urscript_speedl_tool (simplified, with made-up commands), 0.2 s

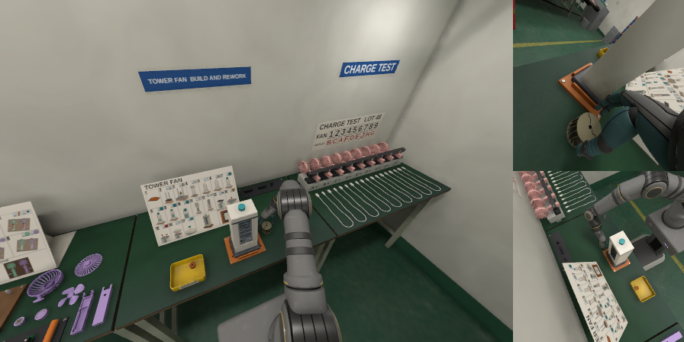R 50 729 524, -1 100 0, -94 -1 -35, 62, tips 13 2 105, 20 76 105, 6 76 106. Base. Camera 776, 0 60 80, 100 0 0

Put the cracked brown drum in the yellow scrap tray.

speedl(in_tool([0.004, -0.002, 0.050, 0.00, 0.00, 0.00]), a=5)
rq_move(59)
set_thumb([0.000, 0.000, 0.000])
set_index([0.000, 0.000, 0.000])
set_middle([0.000, 0.000, 0.000])
set_base([0.000, 0.000, 0.00])
